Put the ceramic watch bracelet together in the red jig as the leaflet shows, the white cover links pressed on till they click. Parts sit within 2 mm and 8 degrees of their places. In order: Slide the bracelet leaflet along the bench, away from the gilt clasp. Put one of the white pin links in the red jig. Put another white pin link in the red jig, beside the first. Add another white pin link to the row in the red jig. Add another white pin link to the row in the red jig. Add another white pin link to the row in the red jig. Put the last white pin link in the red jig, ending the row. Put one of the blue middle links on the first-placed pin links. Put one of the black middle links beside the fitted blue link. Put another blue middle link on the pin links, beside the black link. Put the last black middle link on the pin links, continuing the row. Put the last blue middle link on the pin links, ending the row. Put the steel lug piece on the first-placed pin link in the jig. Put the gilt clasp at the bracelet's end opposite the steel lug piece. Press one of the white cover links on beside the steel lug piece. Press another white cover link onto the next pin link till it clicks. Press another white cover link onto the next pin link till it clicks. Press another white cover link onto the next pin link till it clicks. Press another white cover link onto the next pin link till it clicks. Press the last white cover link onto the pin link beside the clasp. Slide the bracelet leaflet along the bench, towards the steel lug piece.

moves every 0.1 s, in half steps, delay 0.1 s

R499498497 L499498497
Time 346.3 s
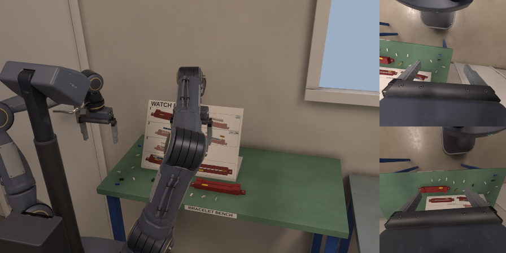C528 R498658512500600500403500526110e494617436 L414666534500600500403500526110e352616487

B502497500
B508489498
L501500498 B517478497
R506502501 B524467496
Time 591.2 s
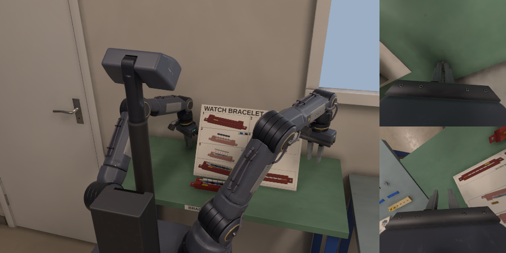C528 R607683516500600500425500566023e553620458 L494724615508599507438500578018e445643550

hold
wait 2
L498488496
L498476496498500503500
L495472497493500508500
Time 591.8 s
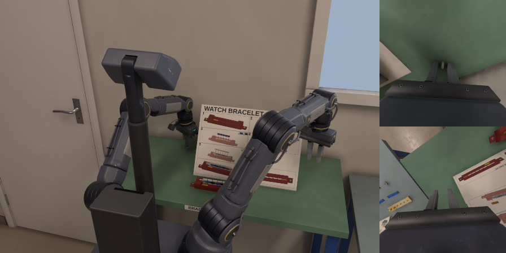C528 R607683516500600500425500566023e553620458 L494723615508599506438500578023e446643550

L495478497490500513500
L497486498491500511500
L500492500
L498500499499500502500
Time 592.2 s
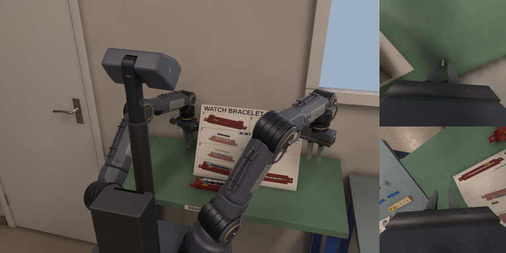C528 R607683516500600500425500566023e553620458 L494719615500600501438500578023e449646551

L498504499
hold
hold
hold
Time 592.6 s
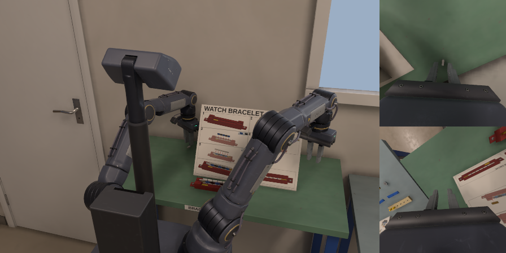C528 R607683516500600500425500566023e553620458 L494720615500600500438500578023e450647551

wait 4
L497508498
L497516498
L497520501
L498518499
L498512499
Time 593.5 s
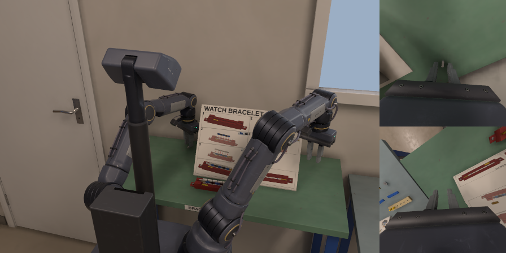C528 R607683516500600500425500566023e553620458 L494723615500600500438500578023e450648552

L498506499
hold
hold
L497498498498498499477
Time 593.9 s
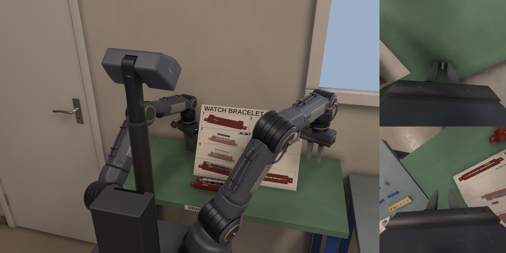C528 R607683516500600500425500566023e553620458 L494725615500600500438500578023e450648552

hold
L498498499500500500500
hold
hold
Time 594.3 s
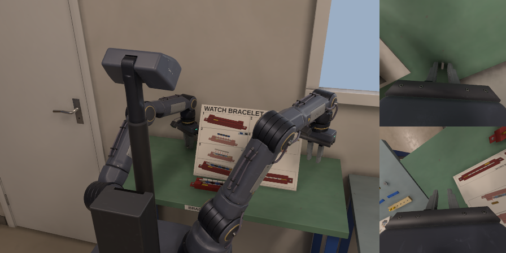C528 R607683516500600500425500566023e553620458 L494725615500600500437500578021e450648552

hold
hold
hold
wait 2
L497484498
